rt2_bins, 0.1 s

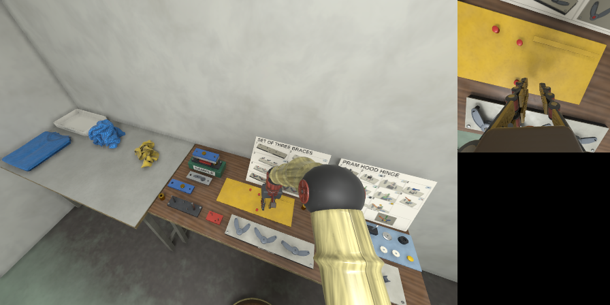R 517 348 73, 0 -1 -100, 56 -83 1, 25. Base. Camera 41 245 975, 54 41 -73, 61 -79 0

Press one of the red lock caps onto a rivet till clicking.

0 136 147 128 128 128 101 208 128 128 128
